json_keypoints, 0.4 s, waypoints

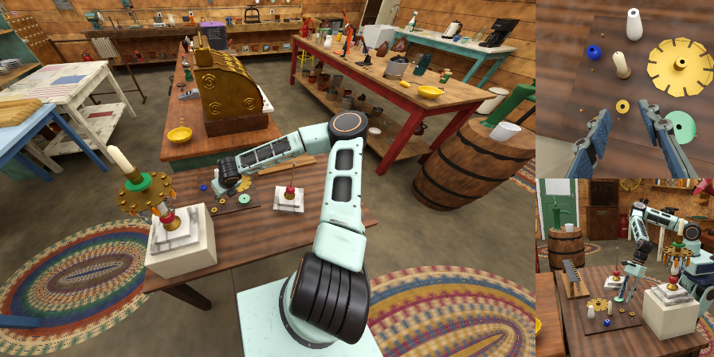R 525 176 873, 41 19 -89, 41 -91 0, 46. Base. Camera -3 114 1522, 65 -18 -74, -27 -96 0
{"arm": {"points": [476.3, 153.3, 980.3, 511.4, 205.9, 873.1, 538.6, 146.1, 872.8]}, "base": [0.0, 0.0, 0.000]}

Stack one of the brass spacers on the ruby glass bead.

{"arm": {"points": [492.5, 168.4, 960.0, 529.3, 220.4, 853.1, 555.5, 160.0, 853.0]}, "base": [0.0, -0.1, 0.000]}
